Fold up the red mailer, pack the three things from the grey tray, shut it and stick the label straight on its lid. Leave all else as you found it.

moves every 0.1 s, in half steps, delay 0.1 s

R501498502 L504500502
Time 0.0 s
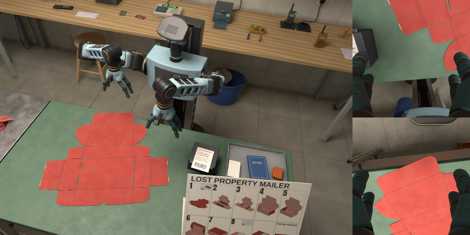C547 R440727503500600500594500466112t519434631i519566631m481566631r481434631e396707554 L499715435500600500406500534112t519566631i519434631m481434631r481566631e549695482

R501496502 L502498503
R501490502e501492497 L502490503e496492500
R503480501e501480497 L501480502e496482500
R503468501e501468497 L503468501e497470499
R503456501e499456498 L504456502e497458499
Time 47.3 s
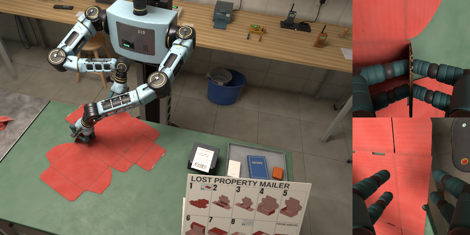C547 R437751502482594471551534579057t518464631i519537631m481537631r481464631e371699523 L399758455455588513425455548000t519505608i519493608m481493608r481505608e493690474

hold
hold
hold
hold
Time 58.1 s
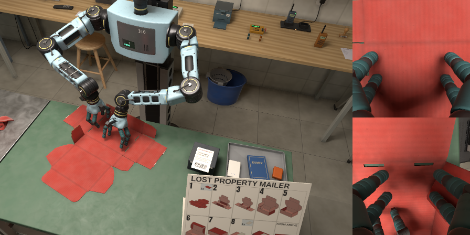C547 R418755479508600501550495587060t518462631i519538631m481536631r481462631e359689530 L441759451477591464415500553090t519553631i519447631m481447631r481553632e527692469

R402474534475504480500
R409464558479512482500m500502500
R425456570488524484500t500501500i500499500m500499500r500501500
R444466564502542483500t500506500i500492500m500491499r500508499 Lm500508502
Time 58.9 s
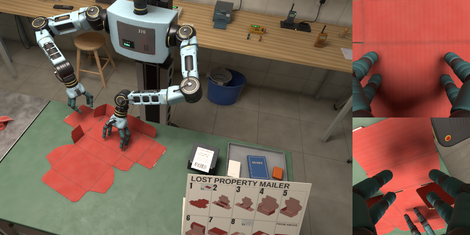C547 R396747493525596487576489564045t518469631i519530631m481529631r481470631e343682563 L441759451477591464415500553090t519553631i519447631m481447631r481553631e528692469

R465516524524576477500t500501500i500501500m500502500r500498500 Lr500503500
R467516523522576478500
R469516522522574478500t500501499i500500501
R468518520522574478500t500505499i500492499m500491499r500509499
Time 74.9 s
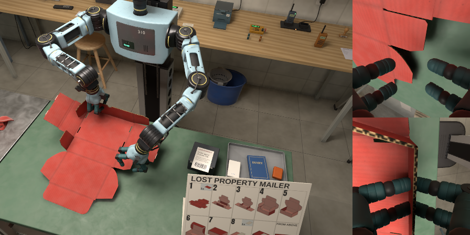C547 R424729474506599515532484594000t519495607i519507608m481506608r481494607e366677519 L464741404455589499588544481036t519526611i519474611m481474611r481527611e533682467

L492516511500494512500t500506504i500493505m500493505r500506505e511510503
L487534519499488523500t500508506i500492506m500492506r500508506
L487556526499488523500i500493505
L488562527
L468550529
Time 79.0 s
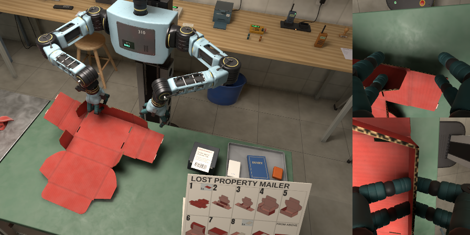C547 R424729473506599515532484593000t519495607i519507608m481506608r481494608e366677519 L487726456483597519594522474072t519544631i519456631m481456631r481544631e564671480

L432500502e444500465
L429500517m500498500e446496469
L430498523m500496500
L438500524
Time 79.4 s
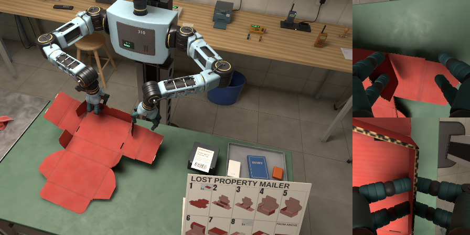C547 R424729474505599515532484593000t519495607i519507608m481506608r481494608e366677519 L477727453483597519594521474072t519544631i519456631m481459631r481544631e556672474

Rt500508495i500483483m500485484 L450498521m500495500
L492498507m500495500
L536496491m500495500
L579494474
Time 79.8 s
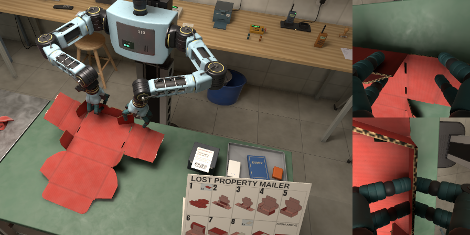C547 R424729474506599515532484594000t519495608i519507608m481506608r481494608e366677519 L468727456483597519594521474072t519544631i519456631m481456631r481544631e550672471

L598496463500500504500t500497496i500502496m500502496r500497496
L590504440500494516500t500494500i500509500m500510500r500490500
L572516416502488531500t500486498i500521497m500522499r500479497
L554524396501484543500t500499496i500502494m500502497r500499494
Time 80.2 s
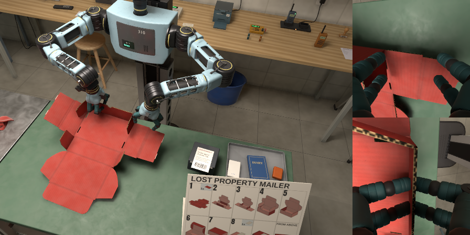C547 R424729474506599514531484594000t519495608i519507608m481506608r481494608e366677519 L482726450480596519594524475066t519541629i519459629m481457629r481541629e560672476

L546528394500482546500t500501490i500497490m500499490r500503490e525518520
L531520421498486533500t500503492i500494492r500506492
Lt500498499i500503499m500504499r500497499
Lt500488497i500517495m500518496r500483495
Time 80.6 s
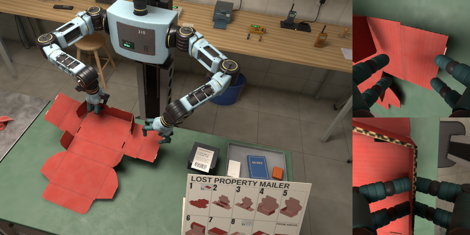C547 R424729473506599515532484594000t519495608i519507608m481506608r481494608e366677519 L489730434457589517587546483058t519537621i519464622m481463623r481536621e565675481

Lt500497499i500504499m500504499r500496499
Lt500495497i500508497m500508496r500492497
Lt500507500i500489500m500490498r500511500
Lt500506500i500490500r500510500
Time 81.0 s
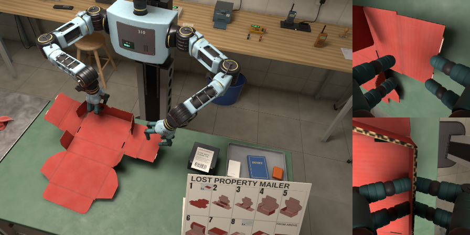C547 R424729474506599515532484594000t519495608i519507608m481506608r481494608e366677519 L490731432454588515586548484042t519531620i519473620m481472621r481527619e566675481

L500506500499500503500t500504499i500492500m500492499r500508500
L503536489499498510500t500498499i500502499m500501500r500498499
L509570479499496514500t500499499i500500499m500499499r500500499
L510588485499498514500t500496499i500507498m500507498r500493498
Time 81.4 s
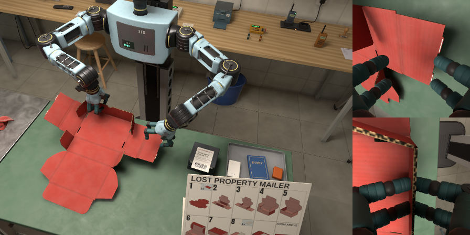C547 R424729474506599515532484594000t519495608i519507608m481506608r481494608e366677519 L490732431453587515586549484054t519535619i519465619m481465620r481535619e566676481

L504584500498498508500t500501500i500498500m500498500r500502500
L474556519t500497499i500505499m500505499r500495499
L445522529t500501499i500497499m500498499r500503499
L438470521t500501499r500502499e482492485
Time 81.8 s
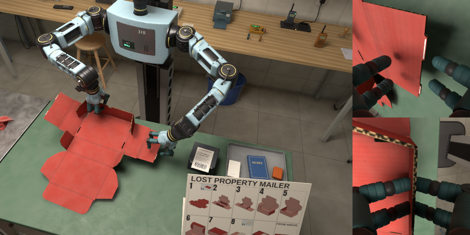C547 R424729473506599515532484594000t519495608i519507608m481506608r481494608e366677519 L491745430448584514583554485049t519533618i519468618m481467619r481532618e565681481

L449428503i500497499m500497499e484476484
L460398490
L461386488
L450386493
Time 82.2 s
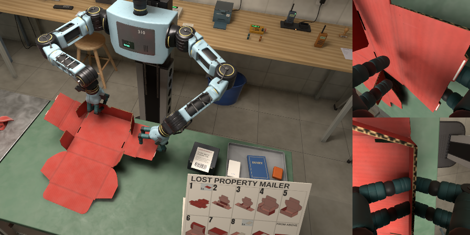C547 R424729474506599515532484594000t519495608i519507608m481506608r481494608e366677519 L482738431448584513583554485052t519534617i519466617m481466618r481535617e563678479

L437390499
L420400508
L408410515e441468464
L398426523r500499499
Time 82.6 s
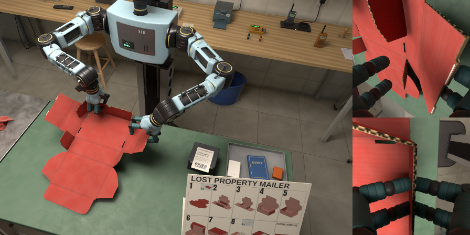C547 R424729474506599514532484594000t519494608i519507608m481506607r481494607e366677520 L473720430448584514583554485052t519534617i519466617m481465617r481535618e557674475

L390442530
L389462535
L402476534
L461478513
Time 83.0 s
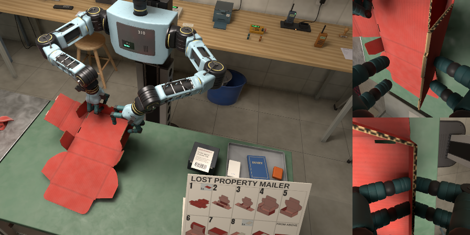C547 R424729474506599514532484594000t519494608i519507608m481506607r481494607e366677520 L455710433448584514583554484053t519535617i519466617m481465617r481534617e547670469

R499502503 L532474484
R499514498497500502500 L590468461e547488517
R496530493491500505500 L611468449
R492550486485500506500 L577476436
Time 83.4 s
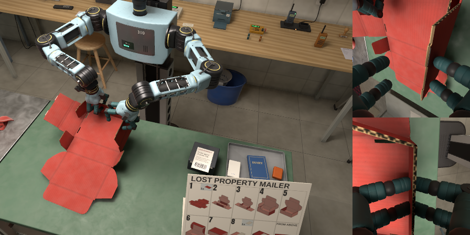C547 R423730474506599514532485594000t519494608i519507608m481506607r481494607e366678520 L455706433448584514583554484053t519535617i519466617m481465617r481534617e546669469

R485566481482500508500 L528492427t500499499
R481576479481500506500 L485518428496502493500
R479580475481500506500 L466542439489504485500t500501500
R480580477479500507500 L464564456484504479500t500501501
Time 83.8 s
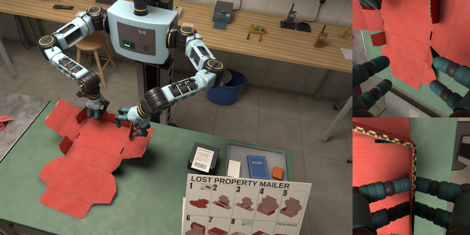C547 R422740470502600506532494595000t519494608i519507608m481506607r481494607e366681521 L463703421448584514583554484052t519534617i519466617m481465617r481534617e545668469

R484578479479500507500e501524506 L467576470480504477500
R489566488481500506500 L470586483477504476500
R494552494484500504500t500507495i500487487m500488490r500511493 L470588487476506474500
R497532499t500502498i500495496m500496497r500504498 L472592491475506473500e445512492
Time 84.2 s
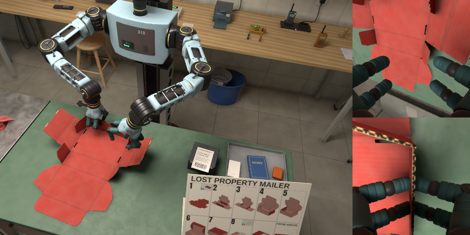C547 R419753466498600495532505595000t519494608i519507608m481506607r481494608e366685522 L458715415458591508588542478053t519535618i519466617m481465617r481534617e534669466

R502516499t500499500i500501500m500501500r500499500 L472590491476506474500
R510504481505500497500t500497500i500503500m500503500r500497500 L474580494478506478500
R521500463513500495500t500500499i500500499m500500499r500499499 L479568496482504480500
R527508455519500494500t500498499i500502499m500501499r500498499 L487544498488502486500
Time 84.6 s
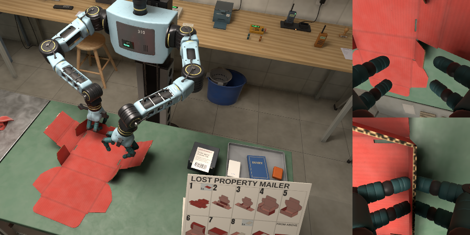C547 R419757465498600492532509594001t519492609i519509609m481509609r481492608e366687522 L453729412472596498592526470053t519535618i519466617m481465617r481534617e526672465

R527518457518500495500t500491500i500509500m500509500r500490500 L495524498
R519526473t500481503i500521502m500522503r500478503
R511530487t500472515i500532517m500531518r500469518
R503528498t500474521i500528521m500528522r500472522
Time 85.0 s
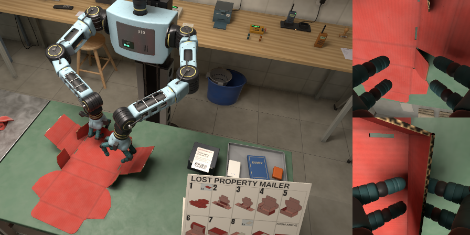C547 R423759458501600502532498595019t519483609i519518610m481517609r481482609e376688516 L452735411478597493593519468053t519535618i519466617m481465617r481534617e523673465

R498524501t500484516
R499516503i500507508
R499518503502500499500t500493504r500495504
Rt500492503r500494502
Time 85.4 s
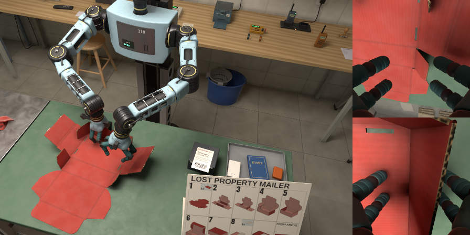C547 R424762458501600500532499595069t519460629i519546630m481545630r481459630e377690515 L452735412478597493593519468053t519535618i519466617m481465617r481534617e523673465

Rt500492502r500494502
Rt500491501r500494501
Rt500490501r500495501
Rt499489500r500495500
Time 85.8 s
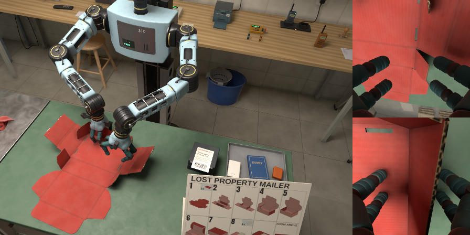C547 R424761458500600499532501595070t519459631i519545631m481545631r481456632e377690515 L452735412478597493593519468053t519535618i519466617m481465617r481534617e522673465

Rt499488500r500495500
L499504494
Rt499489500 L498504492
Rt499489499 L498504492
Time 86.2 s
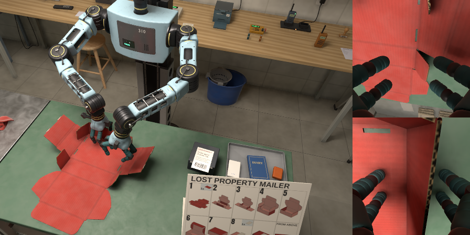C547 R424761458500600499532501595073t519457632i519545631m481545631r481453632e377690515 L452735412478597493593519468053t519535618i519466617m481465617r481534617e522673465

Rt500492499r500496499
R495520498t500501500i500494500m500493500r500505500
Rt500512500i500486500m500485500r500514501
Rt500518500i500477498m500477498r500523500
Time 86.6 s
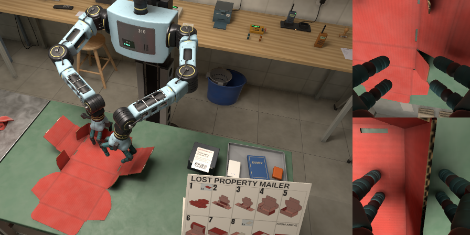C547 R424762457500600499532501595076t518452631i519544631m481544631r481452631e377690515 L452735411478597493593519468053t519535618i519466617m481465617r481534617e521674465

Rt500514500i500485499m500486499r500518500
Ri500493499r500517499 Lt500503503i500497503m500497503r500504504
Rm500499500 Lt500512509i500488510m500488509r500513510
Lt500523512i500477513m500477513r500523513
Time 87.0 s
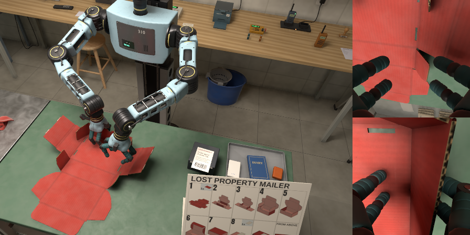C547 R424762456500600498532502595051t518459631i519526630m481526630r481459631e377689515 L452736411478597493593519468054t519535618i519465618m481465618r481535618e522673465

Lt500525510i500477511m500477511r500523511
Lt500516505i500481505m500481505r500519505
Lt500508501i500489501m500489501r500511501
Li500494500r500506500
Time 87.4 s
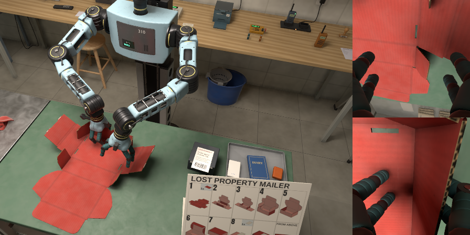C547 R424761456500600499532501595047t518463630i519526630m481526630r481468630e377690515 L452735411478597493593519468107t519563631i519440631m481440631r481560631e522673465

hold
Rt500503501i500502501m500503501r500503501 L500500500t500497500i500504500m500504500r500496500
R499522510t500500501i500507501m500507501r500498501 L513510486498502505500t500488500i500512500m500512500r500488500
R499526510t500498501i500510501m500510501r500495501 L531520466500502512500i500512500m500512500r500488500
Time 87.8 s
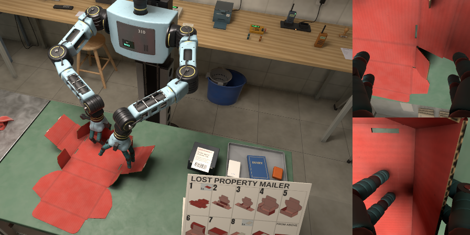C547 R424761456500600499532501595048t518462630i519527631m481527631r481468630e377690515 L452736411478597493593519468110t519563632i519437631m481437631r481563631e522673465

Rt500497500i500510500m500510500r500493501 L543528450500502516500t500490500i500511500m500511500r500489500
Rt500497501i500509500m500509500r500492501 L546532447499502519500t500490500i500511500m500511500r500489500
Rt500497501i500507500m500507500r500492501 L524544461500502516500t500490500i500511500m500511500r500489500
R497526504t500497501i500505500m500505500r500492501 L499558482t500490500i500511500m500511500r500489500
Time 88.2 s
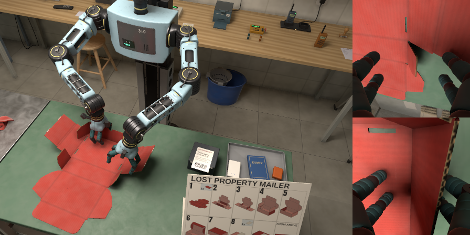C547 R424762457500600498532501595062t518459630i519538631m481538631r481465630e377690515 L459740404469595493590527467081t519548632i519451631m481451631r481549631e524677465

Ri500504500m500504500r500492501 L476568502497500504500t500490500i500511500m500511500r500489500
Rt500497501i500503500r500491501 L465566511495498498500t500490500i500511500m500511500r500489500
Rm500502500 L464554513491498496500t500489500i500511500m500511500r500489500e483514503
Rt500497501i500502500m500502500 L469538510488498495500t500495500i500505500m500505500r500495500
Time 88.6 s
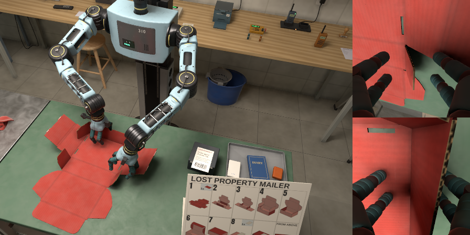C547 R424762457500600498532502595067t518459630i519542631m481542631r481464630e377690515 L456750404467594492590529466055t519536632i519464632m481464631r481536632e521683466

L473524509487498493500t500494500i500505500m500505500r500495500
Rt500497501r500491501 L476516507486496492500t500494499i500506499m500506499r500494499
L481508506486498492500t500494499
L484500504489498492500t500494500i500506500m500506500r500494500
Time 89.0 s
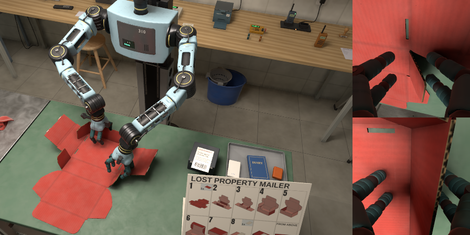C547 R424762457500600498532502595069t518458630i519544631m481544631r481464630e377690515 L451754406471594484591523466040t519527631i519471631m481471631r481529631e520683466

L489496504490500490500t500495500i500505500m500505500r500495500
L488496502492500486500t500495500i500505500m500505500r500495500
Ri500501500 L489498501494500485500t500495500i500505500m500505500r500495500
Lt500495500i500505500m500505500r500495500
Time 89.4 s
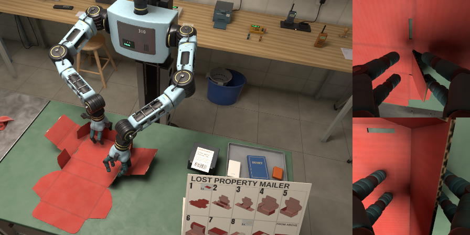C547 R424762457500600498532502595069t518458630i519544631m481544631r481464630e377690515 L450753406476595479592515465028t519521631i519477631m481477631r481524631e519681466

Lt500495500i500505500m500505500r500495500
Lt500495500i500505500m500505500r500495500
Lt500495500i500505500m500505500r500495500
Lt500495500i500505500m500505500r500495500
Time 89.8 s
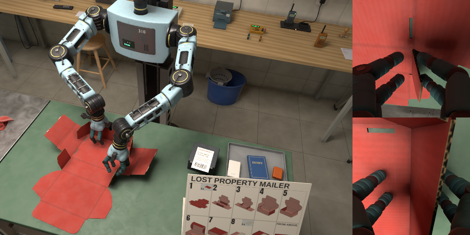C547 R424762457500600498532502595070t518458630i519544631m481544631r481464630e377690515 L449753406480595478593512465015t519514631i519483631m481483631r481519631e517681466

Lt500495500i500505500m500505500r500494500
Lt500495500i500505500m500505500r500494500
L497504499t500495500i500505500m500505500r500494500
Lt500495500i500505500m500505500r500499500
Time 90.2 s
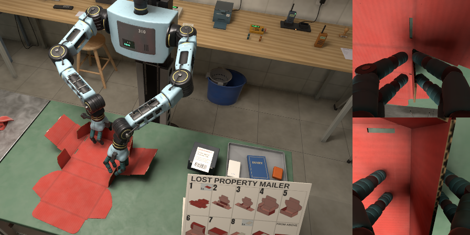C547 R424762457500600498532502595070t518458630i519544631m481544631r481464630e377690515 L449753406480595478593512465003t519508631i519488631m481488631r481513632e516681466

Li500505500m500505500
Li500505500m500505500
Lt500497498i500504498m500503498r500494498
Lt500489494i500515492m500513493r500482492
